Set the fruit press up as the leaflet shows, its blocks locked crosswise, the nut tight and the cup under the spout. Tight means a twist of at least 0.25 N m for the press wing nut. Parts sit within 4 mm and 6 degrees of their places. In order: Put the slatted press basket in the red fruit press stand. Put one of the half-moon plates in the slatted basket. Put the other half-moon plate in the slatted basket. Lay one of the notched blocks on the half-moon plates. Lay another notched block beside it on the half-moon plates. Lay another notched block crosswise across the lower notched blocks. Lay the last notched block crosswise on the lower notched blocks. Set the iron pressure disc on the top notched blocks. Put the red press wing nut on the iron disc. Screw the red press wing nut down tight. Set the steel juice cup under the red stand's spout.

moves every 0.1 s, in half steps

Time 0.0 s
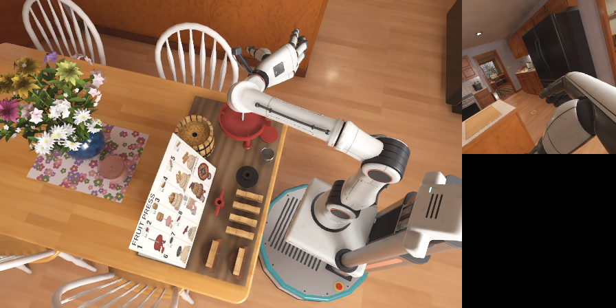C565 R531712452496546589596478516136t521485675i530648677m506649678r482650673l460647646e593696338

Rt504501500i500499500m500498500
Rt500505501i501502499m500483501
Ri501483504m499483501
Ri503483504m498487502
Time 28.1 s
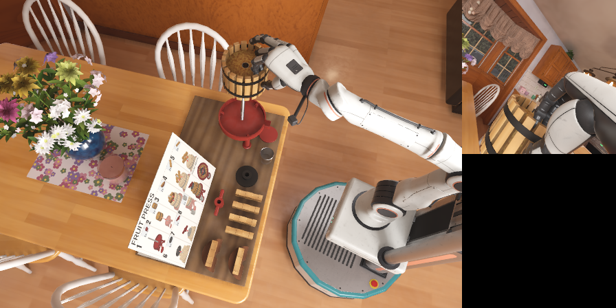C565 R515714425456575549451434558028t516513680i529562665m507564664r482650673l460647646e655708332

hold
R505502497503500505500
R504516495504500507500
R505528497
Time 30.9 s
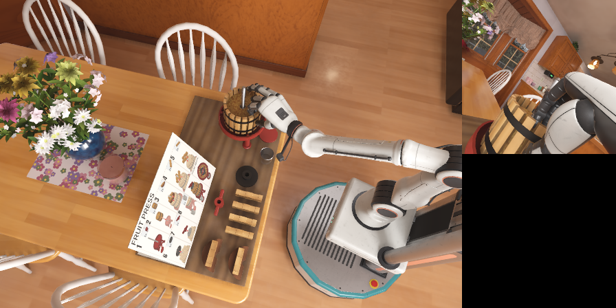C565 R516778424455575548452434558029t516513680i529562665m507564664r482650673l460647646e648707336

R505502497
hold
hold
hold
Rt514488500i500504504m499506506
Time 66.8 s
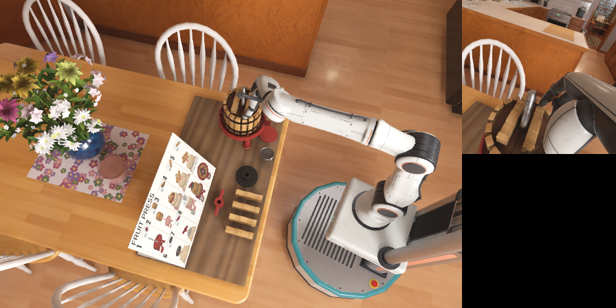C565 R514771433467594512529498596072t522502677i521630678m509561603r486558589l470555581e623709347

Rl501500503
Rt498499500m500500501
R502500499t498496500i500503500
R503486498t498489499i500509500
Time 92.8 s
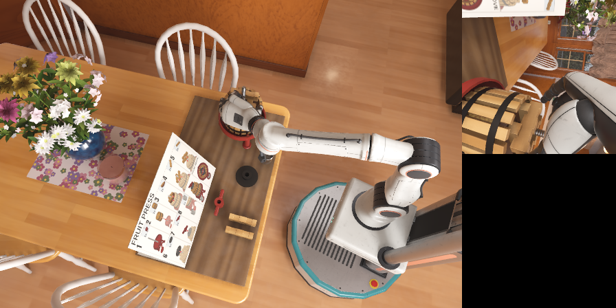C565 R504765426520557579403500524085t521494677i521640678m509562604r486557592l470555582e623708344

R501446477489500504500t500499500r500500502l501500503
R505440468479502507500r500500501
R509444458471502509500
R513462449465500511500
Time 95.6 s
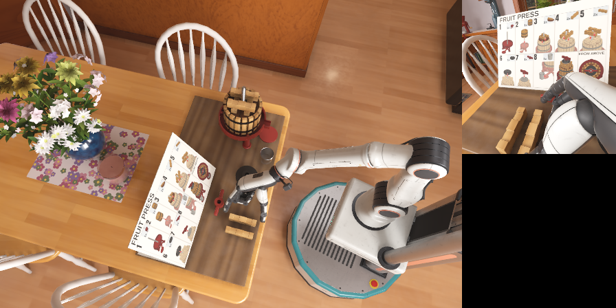C565 R506814333479572434404498529087t521493677i521640678m509562605r486557594l470555584e629707343

hold
hold
R502500499
R501512497
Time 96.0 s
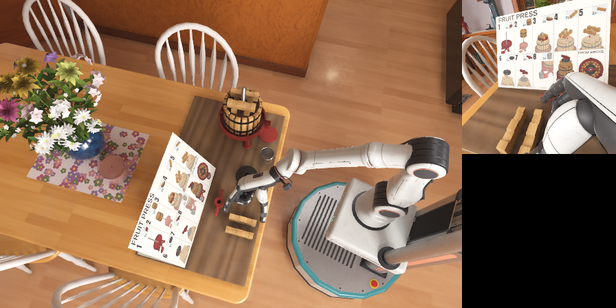C565 R506814333478572434405499530087t521493677i521640678m509562605r486557594l470555584e628708343

R502526495
R501530493
R499526494
R501516497
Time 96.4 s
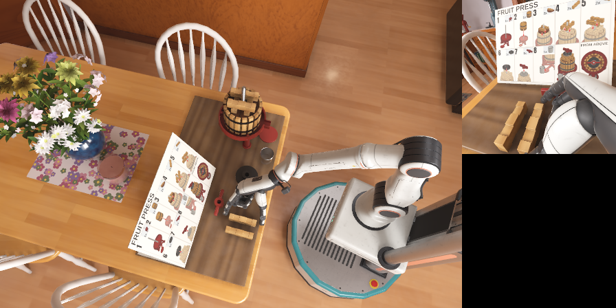C565 R505821332479572434405499530086t521493677i521640678m509562605r486557594l470555584e624708345

R502504499
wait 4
R501498502
hold
hold
hold
Rt500505500i500494500
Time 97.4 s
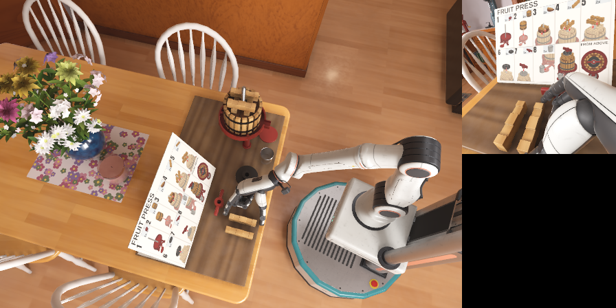C565 R505821332479572434405499530086t521493677i521639678m509562605r486557594l470555584e624708345

Rt500510500i500489500
Rt500511500i500489500
Rt500510500i500489500
Rt500501500i500498500
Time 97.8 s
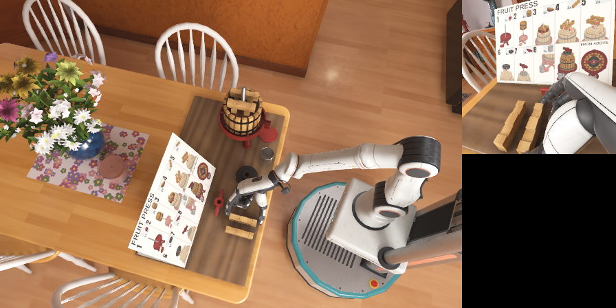C565 R505821332479572434405499530072t521502677i521629678m509562605r486557594l470555584e624708345

Rt501506501i501493501m500500498r500500498l500500498
Rt501513501i501487501m500499495r500500496l501500496
Rt500515501i501485501r500500496
R503490501501502502500t500516501i501484501m500500495r500500496l501501496
R503474501m500500496r500500496l501501496
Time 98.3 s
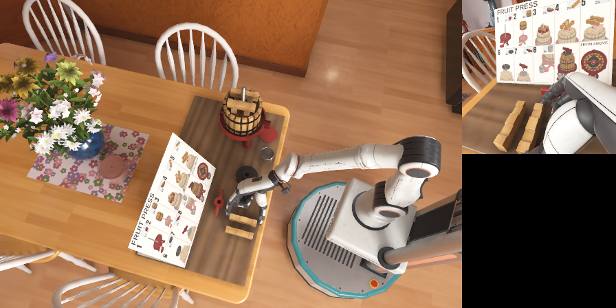C565 R505821332478572434405499530071t521502677i521628678m509561600r486557589l470556580e624708344

R504450507500508500500m500500496r500501496
R504428519500516500500m500500496r500501496l500501497
R508412530499522503500m500500496r500501496l500501497
R507404542499526503500m500500496r500501496l500501497
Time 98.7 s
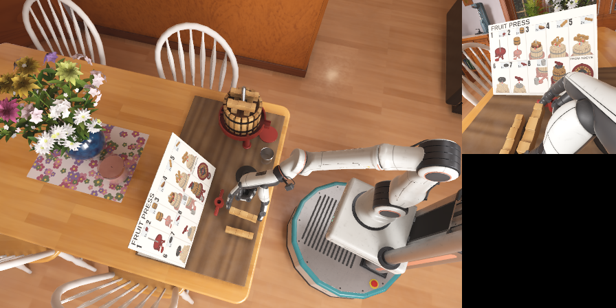C565 R505807336470571436409498541071t521502677i521628678m509562594r486558584l470557576e637707340

R508404551499526503500t501516500m500501496r500501496l500501497
R506406556499526503500
R505410562499526503500m500502498r499502498l500501499
R505412566499526503500
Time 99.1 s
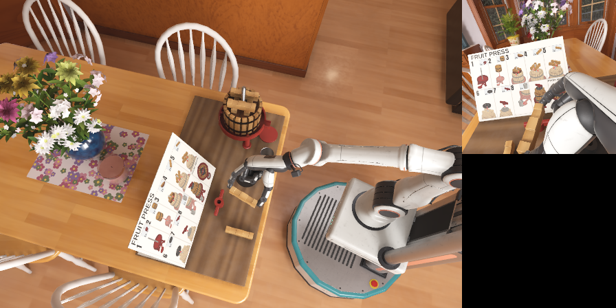C565 R506789346458570442418497557072t521502677i521628678m509563590r486559581l469558573e652707335

R506416568499526503500
R504418569499528503500
R504420573499528503500
R503422576499528503500
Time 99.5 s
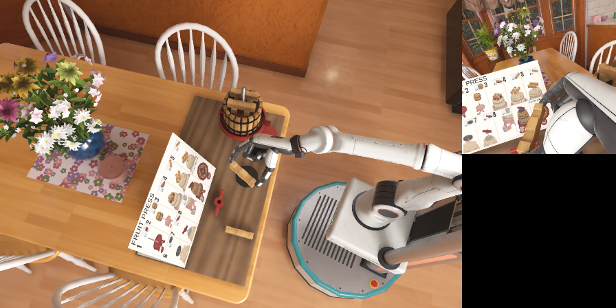C565 R506768364443568453433496574072t521502676i521628678m509564590r486560580l469559573e659708331

R503426579499530503500
R504428580499532503500
R503432583499532503500t502516501i500485500m500500499r500501499
R503434583499532503500
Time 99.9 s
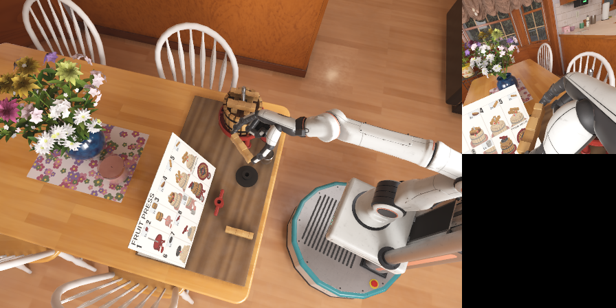C565 R506754379434566464449496586072t521502676i521628678m509564590r486560580l469559573e660709329

R502440586499534503500
R501442589499534503500
R500446591499536503500
R501452593499538503500
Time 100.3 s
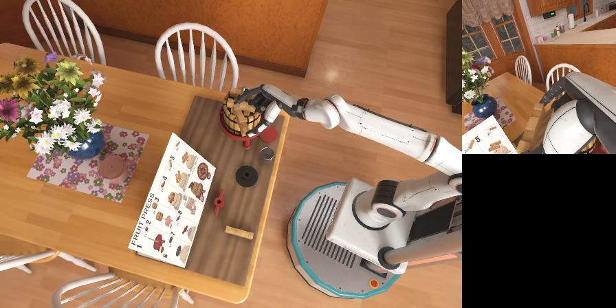C565 R505741399425563480471497596072t522502677i521628678m509564589r486561580l469559573e656708331

R501460596500540504500
R499470592500540504500
R498482586499540503500
R497496582499540503500
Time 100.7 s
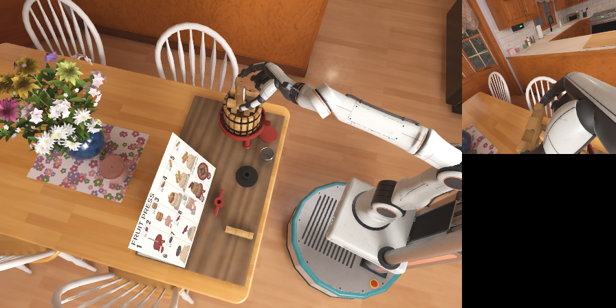C565 R505733419421561500499498600072t522502677i521628678m509564589r486561580l469559573e647707335

R498516570500540504500
R496540555500538504500
R496556534502528503500t499516501
R497568515501514502500
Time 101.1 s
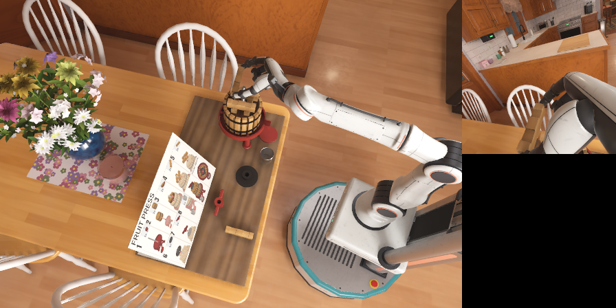C565 R504739435423559522527499596072t522502677i521628678m509564589r486561580l469559573e640706340

R499574503
R500574500
R500564500
R503550501
